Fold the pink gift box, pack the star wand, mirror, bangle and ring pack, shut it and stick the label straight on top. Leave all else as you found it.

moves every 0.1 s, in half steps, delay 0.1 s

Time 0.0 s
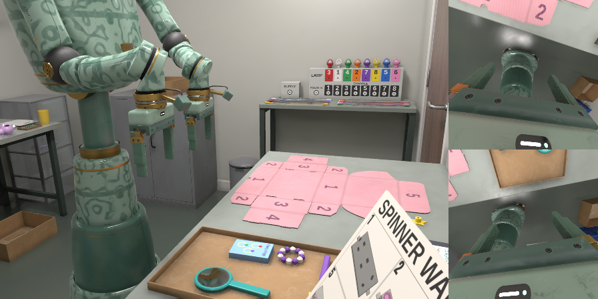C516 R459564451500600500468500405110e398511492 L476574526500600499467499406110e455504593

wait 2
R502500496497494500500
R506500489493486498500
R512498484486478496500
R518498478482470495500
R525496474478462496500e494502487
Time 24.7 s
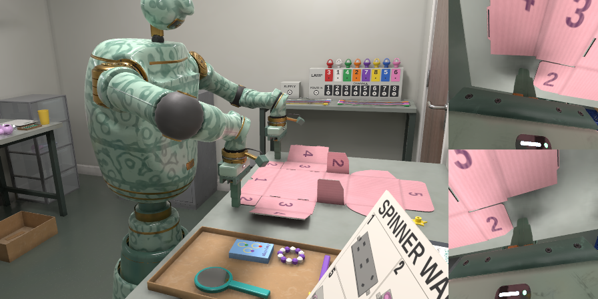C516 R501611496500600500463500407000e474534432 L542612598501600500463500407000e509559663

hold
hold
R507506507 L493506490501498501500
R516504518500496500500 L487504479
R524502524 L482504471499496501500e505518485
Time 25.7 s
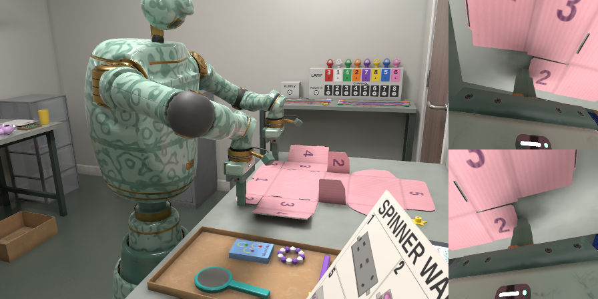C516 R505610499499600498465498406000e479533436 L540610594501600502466503406000e512561660

R507466520 L490468477
R509468525 L487472474
R510472526 L487474471
R509478525 L489480472
R501490504 L496492496
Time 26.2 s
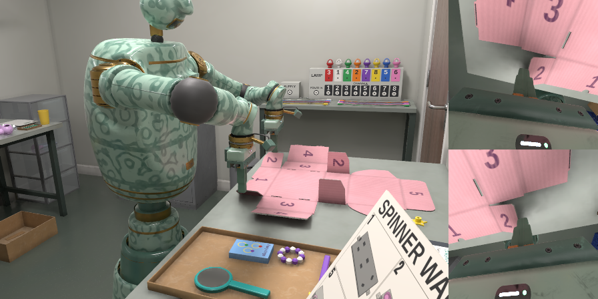C516 R506602502499600498465498406000e482528438 L538602591501600503466503406000e515558658

R493506480506500497500 L503508519491500502500
R488532468514500495500 L508532527484500506500
R487550471522500491500 L507548526480500507500
R496546490517500492500 L501544510483500505500e461520519
R502530509514500495500 L496528493484500503500
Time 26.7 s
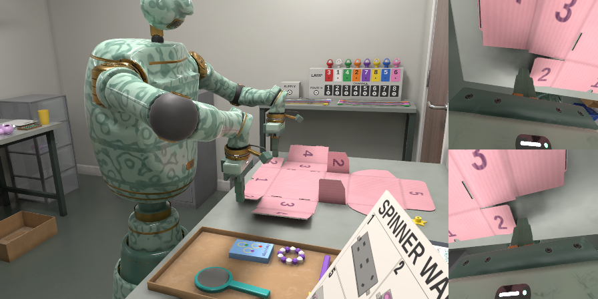C516 R504609497503599509466510407000e472534430 L540609596496600491466490406000e509558664

R505510514520500493500 L496510487478500506500
R504492510529500490500 L495494488471500510500
R502484511535500488500 L492484488467500511500
R505480514532500488500 L494480484467500511500
R507476520522500491500 L491476478478502509500
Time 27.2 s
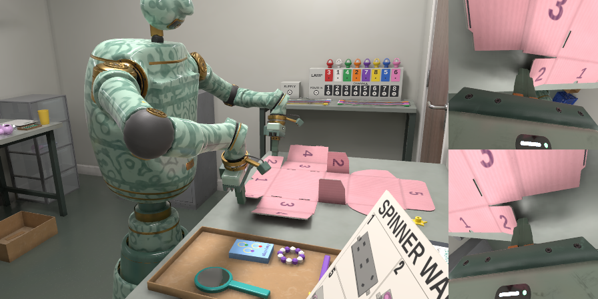C516 R505609501512594533468535412000e461540425 L539610592489594467468465412000e502559668

R510474526 L489474472490500504500
R511476533503502500500 L489476467
R514474536 L488474465
R515476540 L485476460
R516480545 L483482454
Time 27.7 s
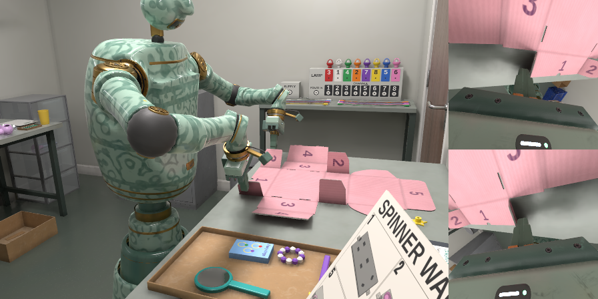C516 R508602509514591540468542415000e462539425 L536602584486591460469458415000e504559667

R517490549 L483492451
R517502549 L481500449e518532463
R516512548499500499500 L483510454501500499500
R515520543497500500500 L484520455504500499500
R514524536496500501500 L487526461506500497500
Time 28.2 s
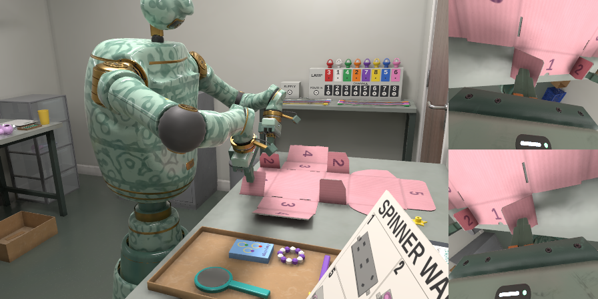C516 R513603523514591538468541414000e477541436 L531603570486591462469459414000e510567656

R511528530493500501500 L488528468506500497500
R508530527491500502500 L490530474507500496500
R506528522493500504500 L493530480509500498500
R504518513496500501500 L495518488
R500502503497500500500 L499502499
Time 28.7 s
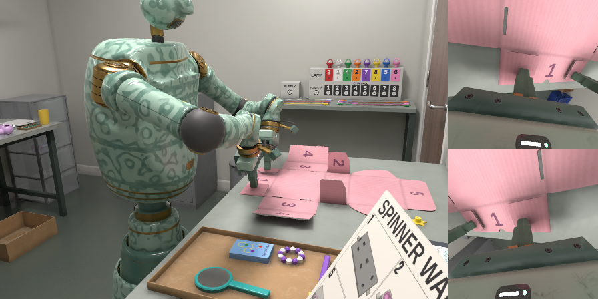C516 R516609529512594532467534412000e484544444 L529610564489594468468466412000e512572649

R495474488496500501500 L502474511504500499500
R489444472490500504500 L508444527510500496500
R481424452483500508500 L515424546517500492500e536440516
R477422445477500510500 L518422556525500491500e536432516
R486450464483500508500 L512450537517500495500
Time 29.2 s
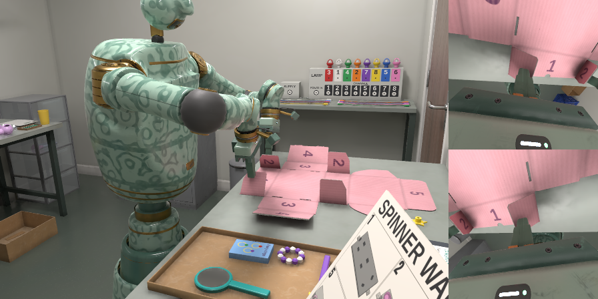C516 R513597521508597522466523409000e485534442 L531598571493597478467477409000e518564651

R494482487 L505482514
L500498503
hold
hold
hold
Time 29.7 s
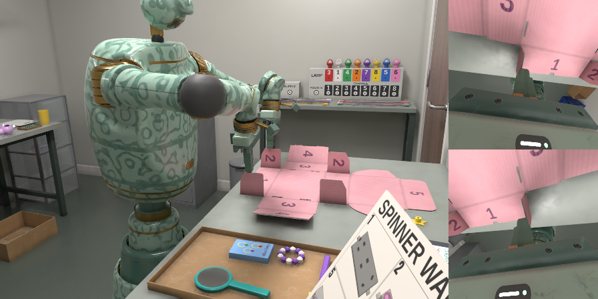C516 R512593518506598517466518408000e485526441 L532594575494598483467482407000e521557652

hold
L499498501
hold
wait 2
R502496496494476500540 L496494487499522496540
R502492493489452499540 L494490476498544491540
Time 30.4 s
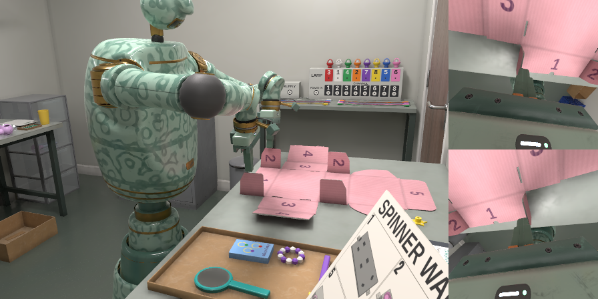C516 R512593518506598517466518408000e485526441 L532593575494598483467482407000e521557652

R503490492489444499540 L495488470498552491540
R505488490489446499540 L493488471498552491540
R503490492489446499540 L493488471498552491540e515514465
R502492493489446499532 L495488470498552491529e513518464
R502492493490446498500 L493494468496550490500
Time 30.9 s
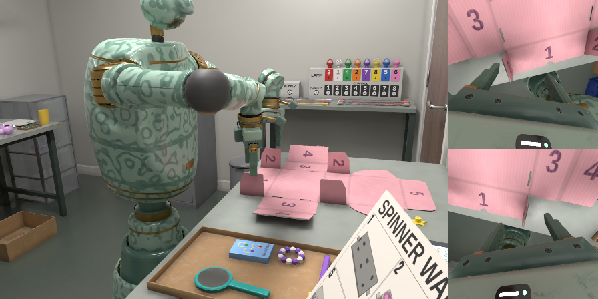C516 R513591516500600507514507401083e488524444 L530590567494598483427484434099e525560644

R503494495493444498500 L491498466495552491500
R503498497494444500500 L488502463496552493500
R501500499496446498500 L487504461496552493500e505524455
R500500500499446499500 L488508460495554494500e500530455
R501502501500444500500 L487510458495554494500e497530452
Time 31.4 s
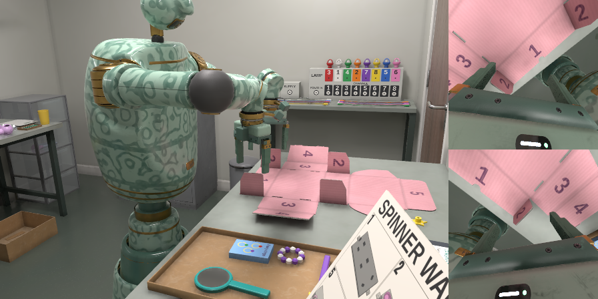C516 R514590515500600500567500426105e489526446 L528590556492598482402489484109e527567631

R501504501500444500500 L485510457495554494500e494528452
R500506503500448500500 L484516455495552494500e493528453
R500522503499458499500 L483536454496540496500e487530458
R501540501500472500500 L483558454497526497500e474542459
R501550499500486500500 L487570458499514499500e458556462
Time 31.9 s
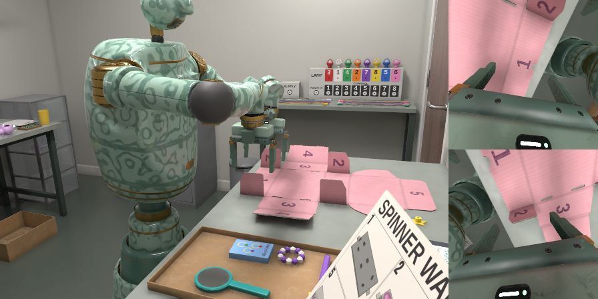C516 R514593515500600500593500464105e489533447 L523597544488598482404494529109e523575618

R501550499 L489572467e448558469
R500536500 L492558483
R500518500 L497540497
R500506500 L499520501
hold
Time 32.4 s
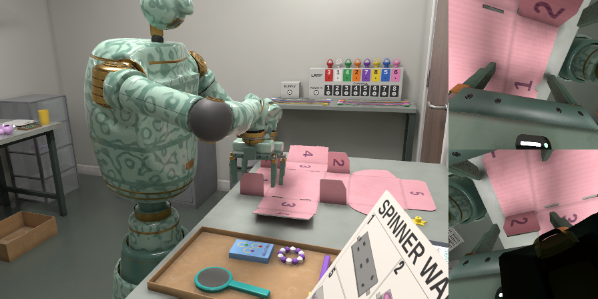C516 R514603515500600500595500467105e489539448 L522611538489598481406496533109e515584614

R503502500
hold
R504500499
R519500494 L500516503
R533502492 L500518503
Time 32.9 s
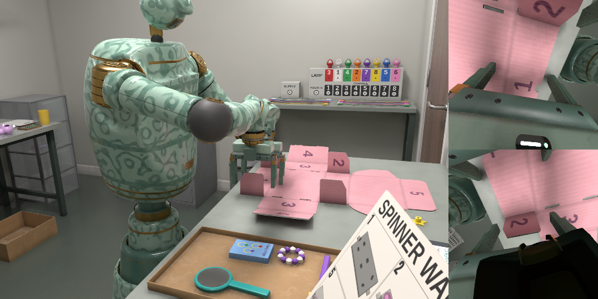C516 R515603515500600500594500467105e489540448 L521611538491598481406498533109e514585614

R529494493
R519482494 L499518501
R520476493
R525472491
R530470489
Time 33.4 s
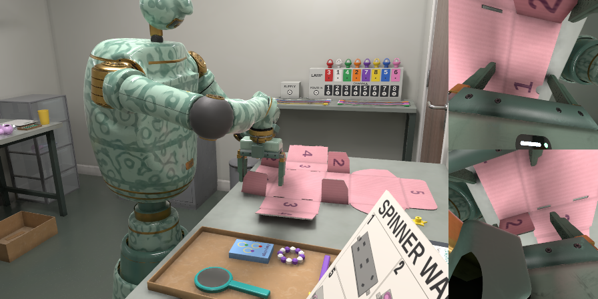C516 R520600514499600500595501467106e489538448 L522611538493598480406500533109e514585614

R535474488 L494518503
R539478487
R542480484
R543486482
R542494484
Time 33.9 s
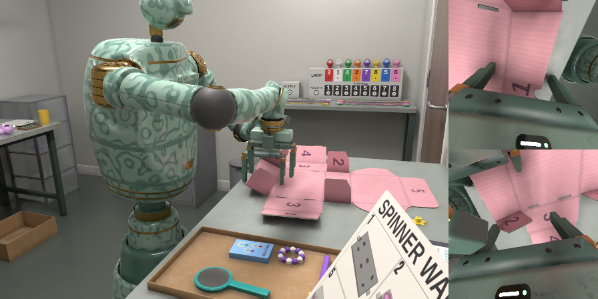C516 R528593511498600501595502467106e491533449 L522611538493598480406500533110e513586614

R540500485
R535504488499500496500
R523506490
hold
hold
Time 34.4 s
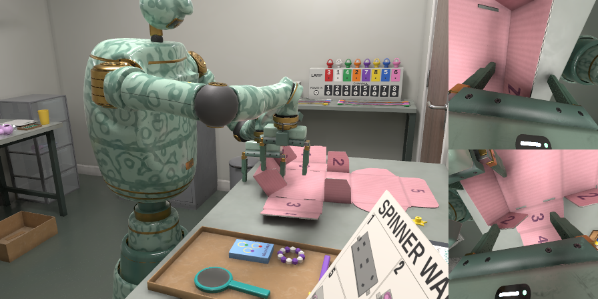C516 R536591509498600501594502467105e492532451 L522611538493598480406500533110e513586614

R504510496
R509510495 L496518501504498510500
R525512491499494496500 L506520497504494510500
R539512489499490496500 L517522492502490511472
R539516489 L529522490504490510500
R530514489496498496500 L536524492505496512460
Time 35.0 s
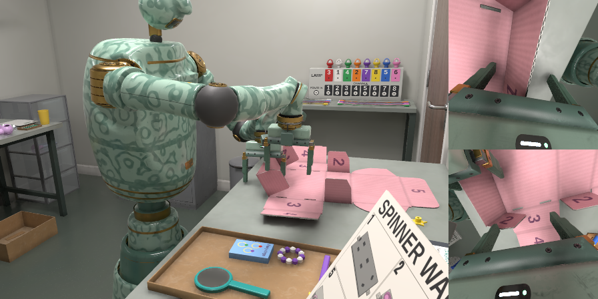C516 R539591508498600501596502471105e493533452 L523611537494598479404500530103e514585613

R526494490497498494500 L532524493504498510472e498504480
R536474489 L529526493502498509460
R568476480 L520526495504500507468
R595492474 L500526500
R602506473
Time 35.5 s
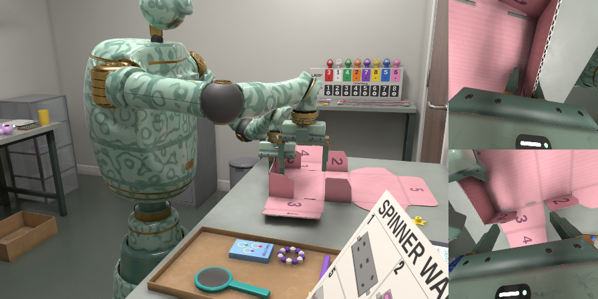C516 R550588504500600501596501472105e496532456 L532611534492598480404498528019e516584609

R595520474
R558560483
R517592495
R486574502
R470532508
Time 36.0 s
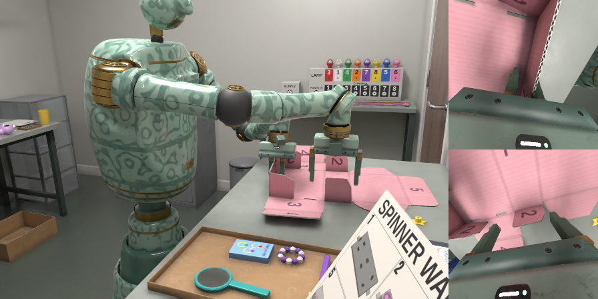C516 R568599499499600500596501472105e501539473 L532611534492598481404498528019e516584609

R471502507
R474494510
R475488511 L500526500
R472484511
R467482511
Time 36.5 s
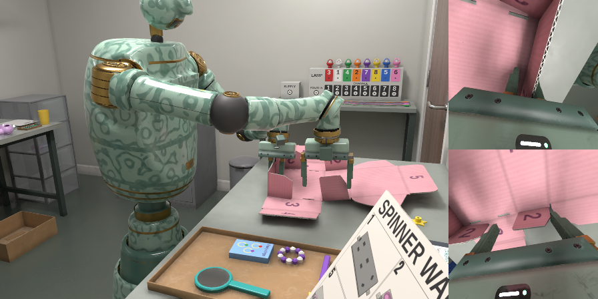C516 R563599500504600499596496472107e498539465 L532611534491598481404497528018e516584609

R463482512 L500526500501498504500
R461484513
R460488512
R458494513
R458498513501500507484
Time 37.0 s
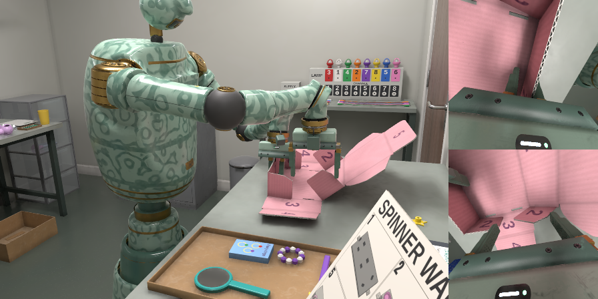C516 R554592503503600500596497472106e495535457 L532611534491598480404497528018e516584609

R464504511
R470510508501498507477
R476514506
R480516505501500504489
R484512503
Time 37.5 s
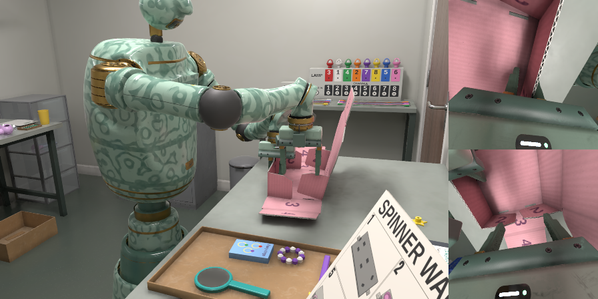C516 R546592506502600500596498472081e494535454 L532611534492598480404497528018e516584609

R489508502501500504485
R493508501
R496512501
R497514500
R500516500
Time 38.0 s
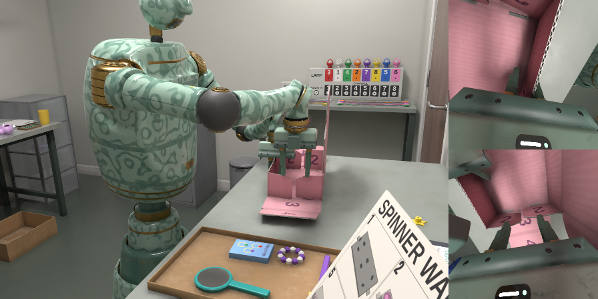C516 R543593507501600500596499472055e493536453 L532611534492598480404497528018e516584609

R501516499
hold
hold
L497488500501498504508
L496448504501498504538
L503408519
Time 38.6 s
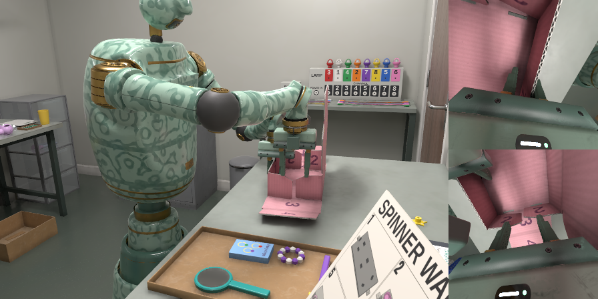C516 R543594507501600501596499472054e493536453 L531610535491598481404497528026e517583609

L509396537500498503500e563422537
L517410552503488503500e551424548
L528432564507478502500e537432559
L538458579508464500500e519444572
L543482590511452501500e504454580
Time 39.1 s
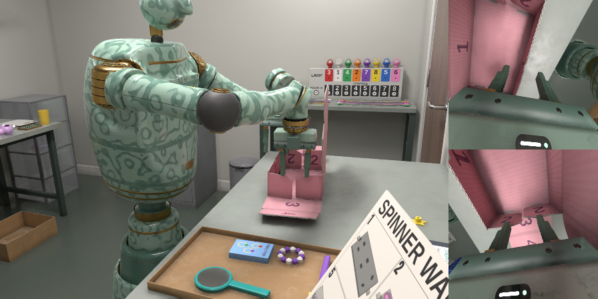C516 R543594507501600501596499472054e493536453 L536586548493598483401496516056e532562624

L546494596514448501500e496460579
L549496596514448501500e490462576
L547500592513448502500e485466570
L545502589511448501500e481470563
L544506582508448503500e479478554
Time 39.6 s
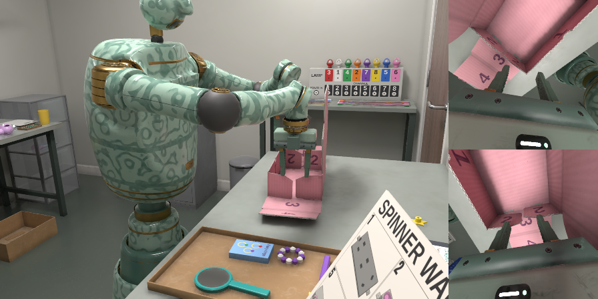C516 R543594507501600501596499472054e493536453 L547585571498600492404496471056e530553641

L543512575504448504500e476486545
L540518566501448504500
L538522560498448507500
L537526553494448508500
L536530546491448508500
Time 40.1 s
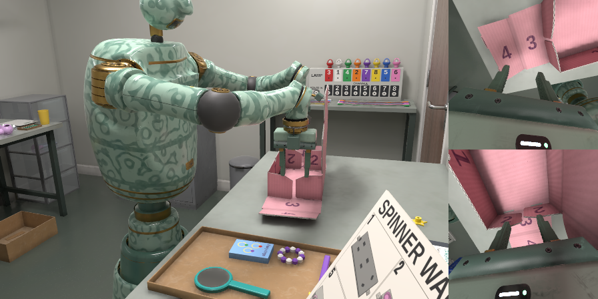C516 R543594507501600501596499472054e493536453 L559588591497600494431493428056e523550654

L537530544490448507500
L535534539490452507500
L521556514490466507500e481528503
L508572490491480505500e485542492
L501552486494492503500
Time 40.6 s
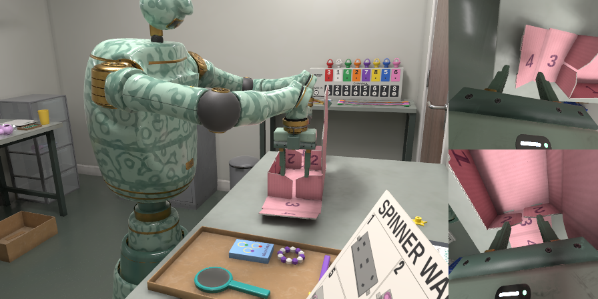C516 R543594507501600501596499472054e493536453 L567598601495598482470482407056e518553659

hold
hold
hold
hold
hold
L504502499
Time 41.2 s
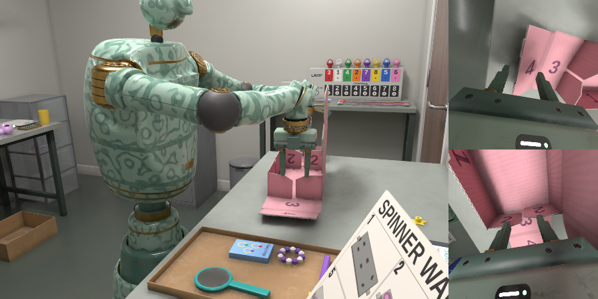C516 R543594507501600501596499472054e493536453 L567605599495598480473479406056e517556658

hold
L503502497
hold
hold
hold
L504502486
